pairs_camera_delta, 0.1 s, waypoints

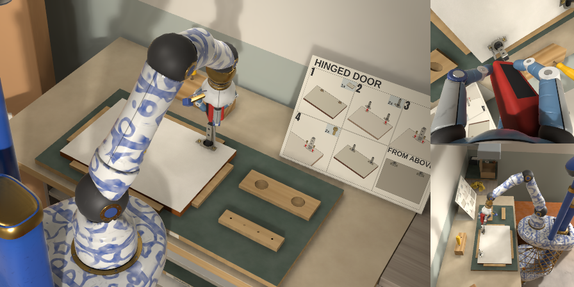R 2 -83 1911, -6 48 88, 2 -88 48, 43, tips 0 -26 145, 31 12 145, -19 22 145. Base. Camera 1411, 4 -73 -68

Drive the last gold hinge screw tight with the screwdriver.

position x=+1 y=+0 z=+0 rotation rx=+0.2 ry=+1.1 rz=+0.5 grip=-15 thumb thumb_x=+0 thumb_y=+17 thumb_z=-7 index index_x=-49 index_y=-8 index_z=-26 middle middle_x=+37 middle_y=-27 middle_z=-33 | base forward=+0 left=+0 turn_left=+0.0
